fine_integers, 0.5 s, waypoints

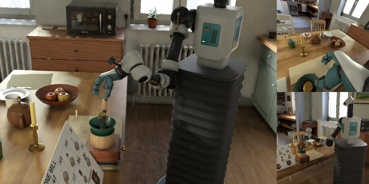R 524 -319 303, 39 -11 -91, -29 -96 -1, 60, tips 15 10 125, 24 84 125, 6 84 125, -10 40 66, -22 39 60. Base. Camera 1534 464 902, -79 -46 -41, -52 85 4
52361,-31940,30329,29879,-4409,6369,5968,1520,956,12479,2363,8418,12512,632,8431,12532,-980,3998,6620,-2153,3936,5952,0,0,0

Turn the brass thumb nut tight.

49504,-32129,32003,29663,-2962,7939,6008,1529,933,12478,2360,8438,12512,629,8451,12535,-981,4001,6596,-2151,3945,5933,-27,-20,3
